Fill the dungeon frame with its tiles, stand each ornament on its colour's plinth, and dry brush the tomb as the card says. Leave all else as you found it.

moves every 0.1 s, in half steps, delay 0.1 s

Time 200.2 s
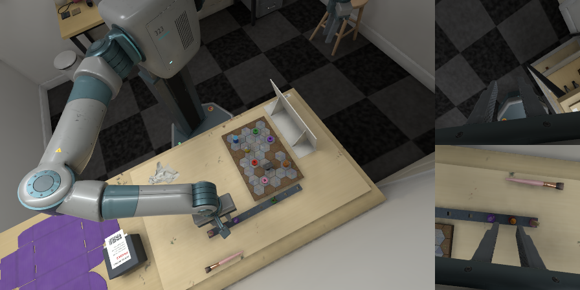C566 R480697252508598482409500459036e394602269 L606685454500600499501499400042e561605527

R495554480e517522498
R498556489
R499550496
R497542500
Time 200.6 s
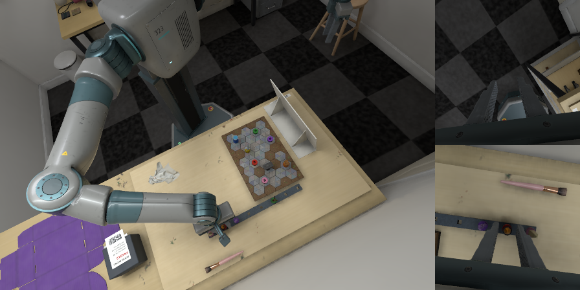C566 R479706248509598482410500457036e395605268 L606685454500600499501499400042e561604527

R497526500
hold
hold
R499498501
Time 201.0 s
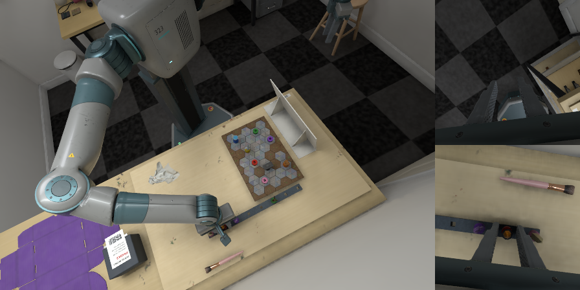C566 R479712247509598481410500457036e396608268 L606685454500600499501499400042e561604527

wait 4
R500498503
hold
hold
hold
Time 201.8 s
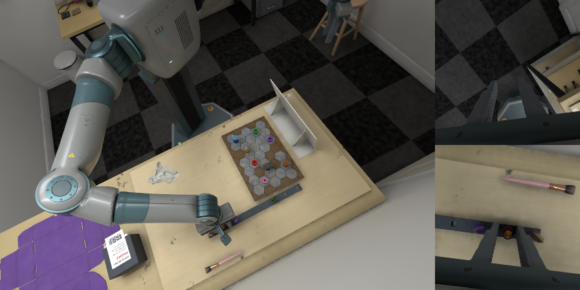C566 R479712248509598481410500457036e396608268 L606685454500600499501499400042e561604527

R497498500500500500464
hold
hold
R496498501
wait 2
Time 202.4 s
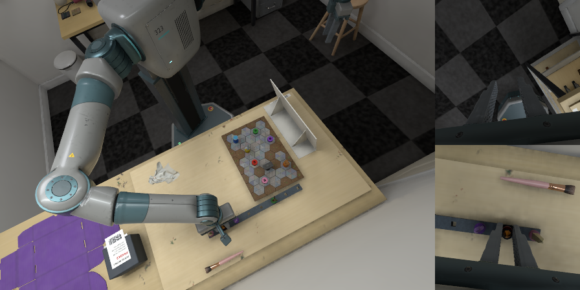C566 R479712248509598481410500457020e396608268 L606685454500600499501499400042e561604527

R497496500
R499478501
R500456503
R507428516
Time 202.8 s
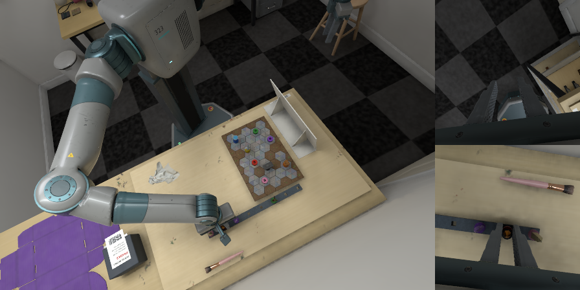C566 R479710248509598481410500457020e396608268 L606685454500600499501499400042e561604527

R514412533
R532420563e523460504
R548440592e548462504
R563468620e573472505
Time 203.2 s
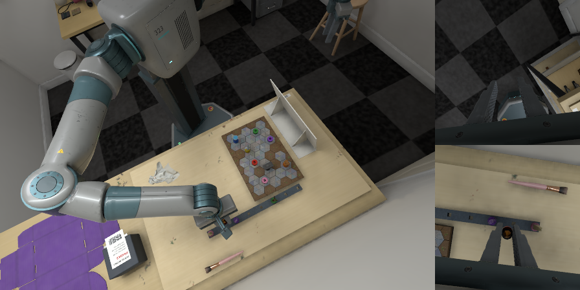C566 R482697254510598481410501457020e395602268 L606685454500600499501499400042e561604527

R572486635500502500500e596478509
R573496642
R574500644
R573498642
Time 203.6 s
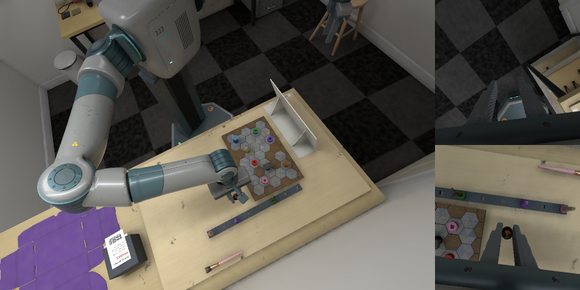C566 R494695276509598480409500458020e409598270 L606685454500600499501499400042e561605527

R572500641
R569500635e621498535
R562504622500502500500e616500539
R551518598e596510536
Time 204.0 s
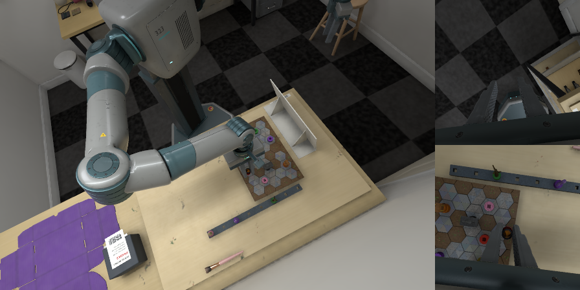C566 R507695300509598480409500458020e429597274 L606685454500600499501499400042e561605527

R535536569e573522528
R517546539
R505544517
R500528506
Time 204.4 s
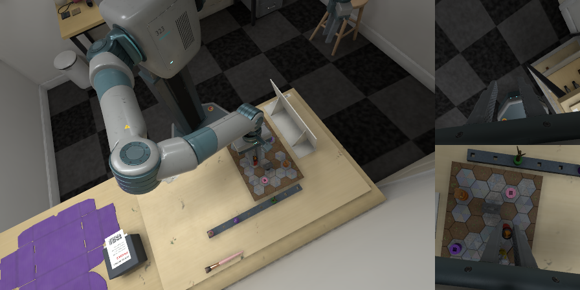C566 R513700311508598480409499459020e443600280 L606686454500600499501499400042e561605527

R497514500
hold
hold
hold
hold
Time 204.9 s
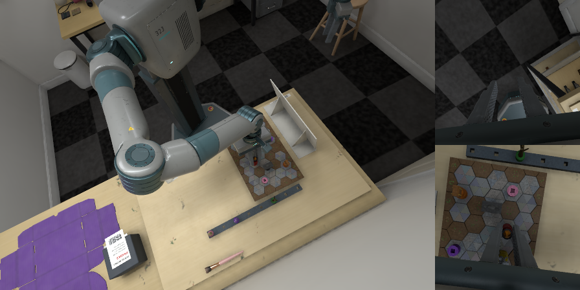C566 R513703312509598480409500459020e444602280 L606685454500600499501499400042e561605527

R496498498
hold
R496498498
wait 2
R499502499
R500508497503500500500
R500512497
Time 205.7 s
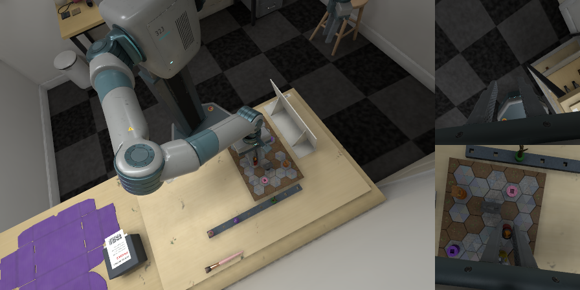C566 R513703311509598480409500459020e444602280 L606685454500600499501499400042e561605527

R499514499
R497516500
R496518501
hold
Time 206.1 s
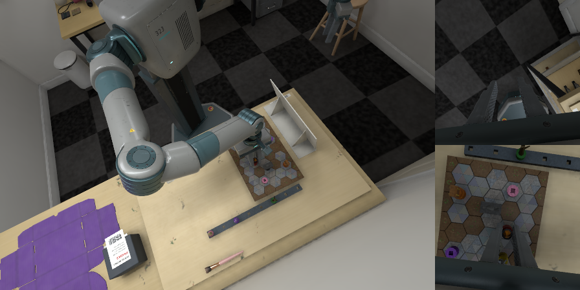C566 R513706311509598482409500459020e444604280 L606685454500600499501499400042e561605527

hold
hold
hold
R496502498499500501515
R497502497499500501511
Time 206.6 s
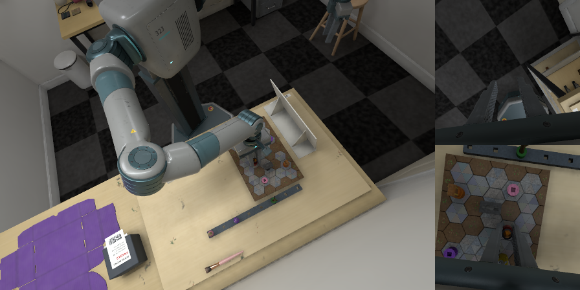C566 R513707311509598482409500459020e444605280 L606685454500600499501499400042e561605527

hold
hold
R499488501
R497470503
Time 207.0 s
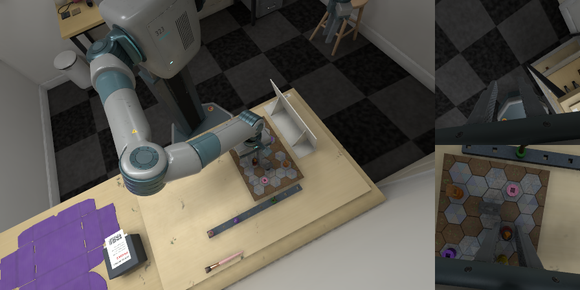C566 R513708311508598481409499459031e444605280 L606685454500600499501499400042e561605527

R499448499
R499430493
R507434472501500499505
R519450447
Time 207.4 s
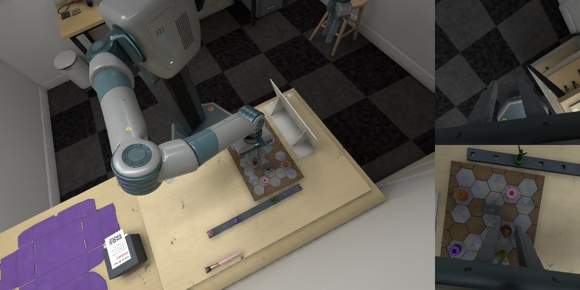C566 R513699310508598481409500459031e443601280 L606685454500600499501499400042e561605527

R533476412500500500500
R545494384500498500500e493508496
R551504370e501514499
R551508370499496499500
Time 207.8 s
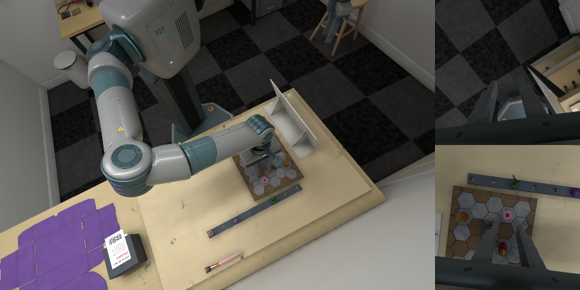C566 R519695296508598482409500458036e440599278 L606685454500600499501499400042e561605527

R543512385
R534520411
R523530434
R516538455
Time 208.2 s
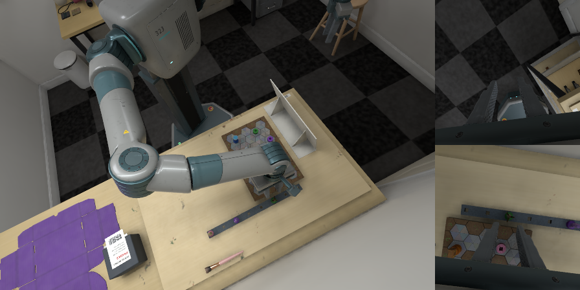C566 R527698277508598482410500457036e441602278 L606685454500600499501499400042e561605527

R510548469
R505554482499498499500
R502554490
R500546497
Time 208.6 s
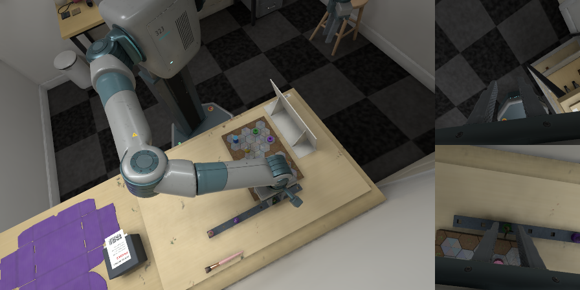C566 R529706272509598482410500457036e443608279 L606685454500600499501499400042e561605527

R499534499
R497518500
hold
hold
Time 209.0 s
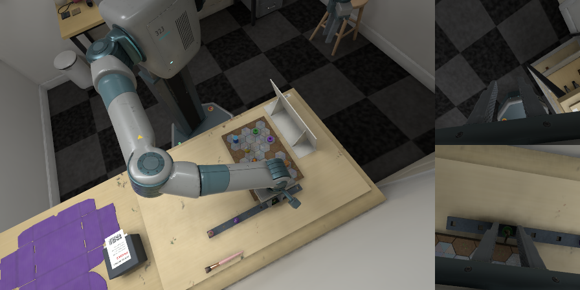C566 R529712272509598482410500456036e444613280 L606685454500600499501499400042e561605527

hold
hold
R497498500500500500464
hold
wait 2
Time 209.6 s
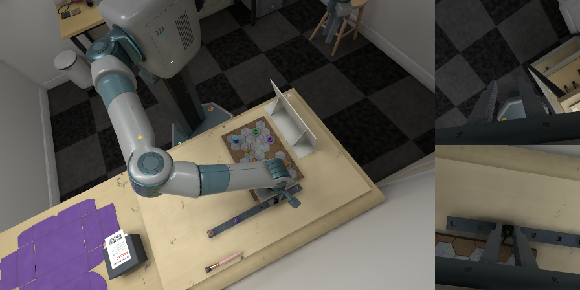C566 R529712272509598481410500456021e444613280 L606685454500600499501499400042e561605527

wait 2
R497496500
R497478500
R497454503
R494418511
R492394527500496500500e487434498
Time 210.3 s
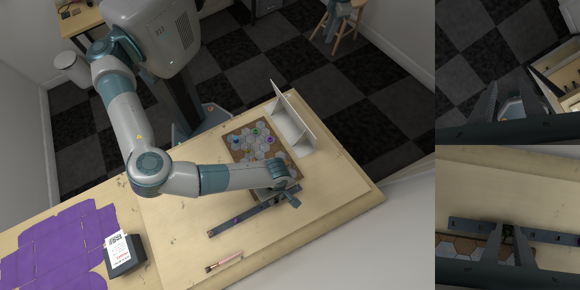C566 R529709272509598481410500456021e444611279 L606685454500600499501499400042e561605527

R488396560500490500500
R483418596501482501500
R477454631501476501500
R475478649501472501500
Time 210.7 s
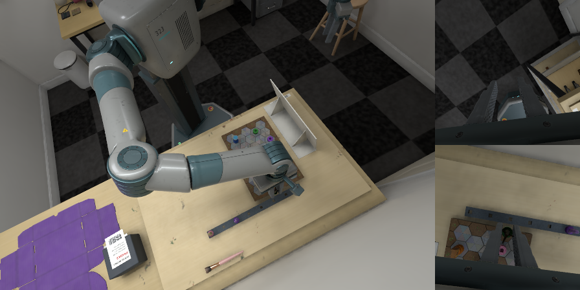C566 R528693280510598481412500452021e441600279 L606685454500600499501499400042e561605527

R474494659501470501500
R473498662501470501500
R472500663501470501500e546488526
R472500663503470500500e554488532
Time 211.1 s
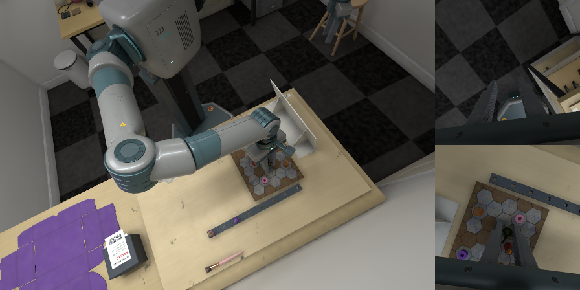C566 R524690306513598483422500438021e444596281 L606685454500600499501499400042e561605527

R474500659503472500500
R474502651503472500500
R477510631501476501500
R479522607500480500500
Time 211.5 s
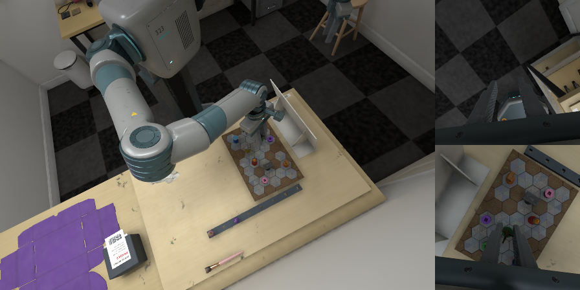C566 R520690333516598486433500426021e453594286 L606685454500600499501499400042e561604527

R485542574500486500500
R488558549
R492560527501494499500
R495550513e517534509
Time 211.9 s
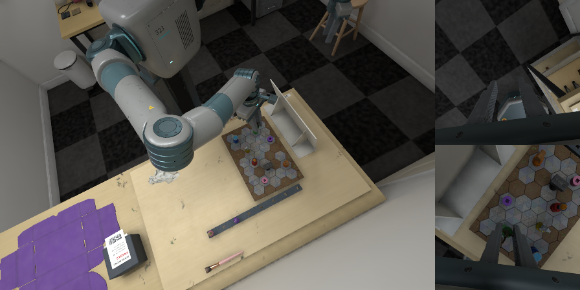C566 R518696348516598487440499420021e461598291 L606686454500600499501499400042e561604527

R496530504
R497514500500500500500
hold
R497498500
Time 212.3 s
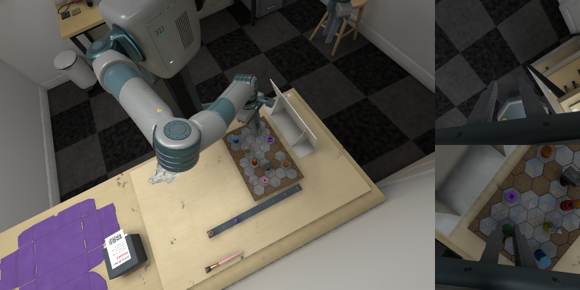C566 R517703349517598488442500419021e463602292 L606685454500600499501499400042e561605527

hold
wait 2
R499502499
R499506499
R499512499
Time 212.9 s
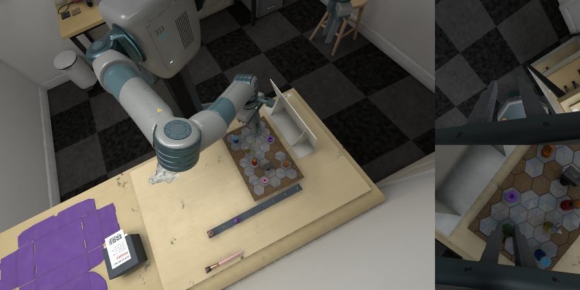C566 R517703349517598488441500419021e463602292 L606685454500600499501499400042e561605527

R499514499
R499518499
R499518499
R497514500
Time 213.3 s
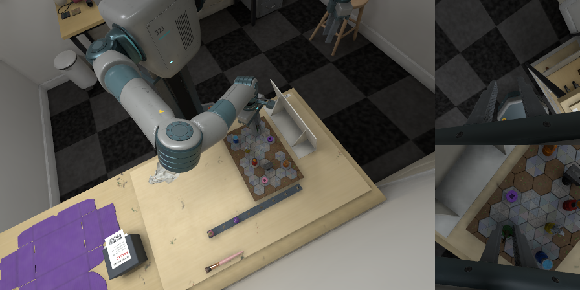C566 R518706349517598488441500419021e464604293 L606685454500600499501499400042e561605527

R497506500
hold
hold
R497502500500498500515
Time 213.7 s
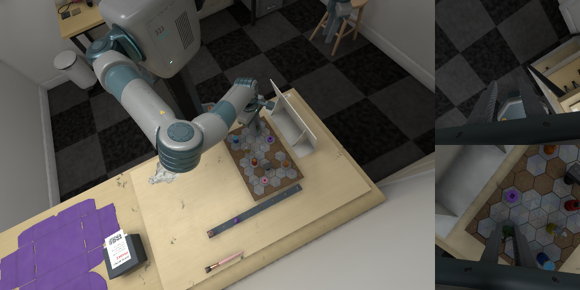C566 R518707349517598488441500419021e464605293 L606685454500600499501499400042e561604527

R497502500500500500510
hold
R497498500
R497488500
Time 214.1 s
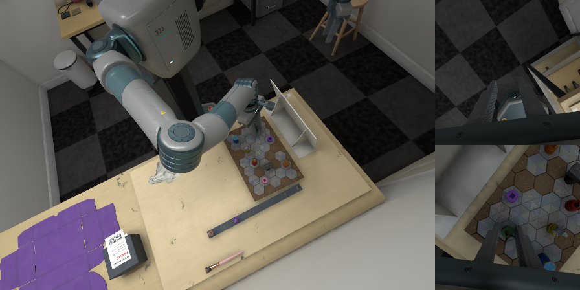C566 R518708349517598488441500419031e464606293 L606686454500600499501499400042e561605527

R497468500
R496442498
R496418496
R493402484500502500505
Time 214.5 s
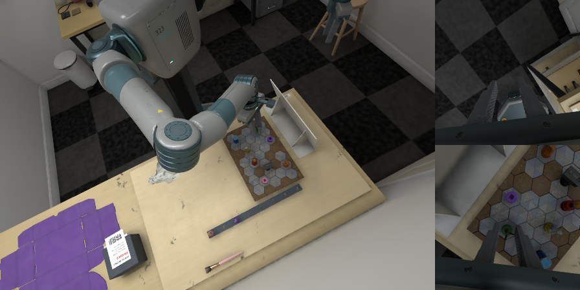C566 R518702349517598488441500419031e463603292 L606685454500600499501499400042e561605527

R488394467500504500500
R479400437500510500500e435434468
R469418403501514501500e412446456
R460442373501520501500e391462445
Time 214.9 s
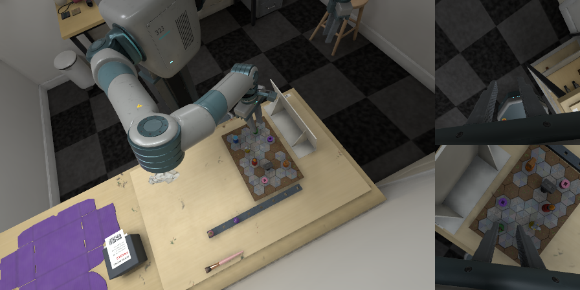C566 R516685342517598487439500421036e456592289 L606686454500600499501499400042e561605527

R457466354501522501500
R454482346500524500500
R453494344500524500500
R453502344499524501500e397514460
